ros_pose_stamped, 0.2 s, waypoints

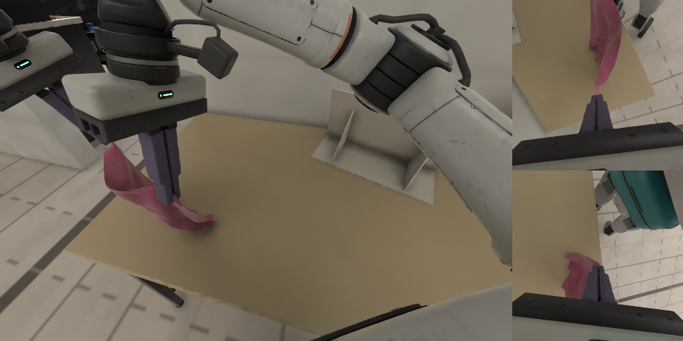R 360 61 275, -12 17 -98, -69 69 21, 2. L 550 198 279, 14 -20 -97, -63 74 -24, 3. Base. Head -15 45. Camera 149 -22 503, 69 -19 -70, -26 -96 0
right_pose: {position: {x: 0.3603, y: 0.0608, z: 0.2749}, orientation: {x: 0.378, y: -0.920, z: -0.104, w: 0.022}}
right_gripper: {position: 0.0025}
left_pose: {position: {x: 0.5502, y: 0.1980, z: 0.2786}, orientation: {x: -0.344, y: 0.931, z: -0.118, w: 0.034}}
left_gripper: {position: 0.0026}
base: {forward: 0.0000, left: 0.0000, turn_left: 0.000}
head: {pan: -0.268, tilt: 0.778}

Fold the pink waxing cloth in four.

right_pose: {position: {x: 0.3460, y: 0.0442, z: 0.3077}, orientation: {x: 0.297, y: -0.943, z: -0.145, w: 0.037}}
right_gripper: {position: 0.0003}
left_pose: {position: {x: 0.5414, y: 0.1723, z: 0.3083}, orientation: {x: -0.283, y: 0.944, z: -0.164, w: 0.043}}
left_gripper: {position: 0.0007}
